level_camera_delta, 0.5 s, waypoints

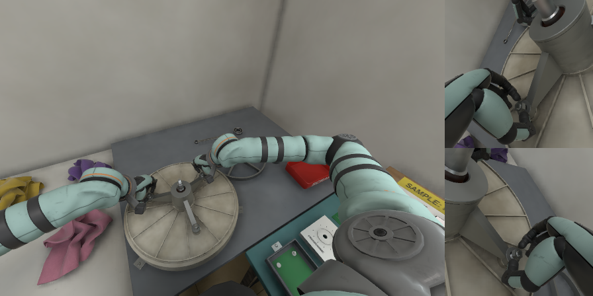R -48 493 386, 1 100 -1, -75 1 66, 11, tips 15 23 90, 14 57 91, 5 36 61. L -209 493 295, -1 100 -1, -20 -1 -98, 11, tips 14 -23 90, 15 -56 92, 5 -36 61. Base. Head -30 38. Camera 560, 3 68 73, 100 -5 0

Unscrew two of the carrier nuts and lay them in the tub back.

R500499500502605500493t500505500i501494500m500501501 L501499502501605498491t501495501i500509500m500500501 B500500500 E499500
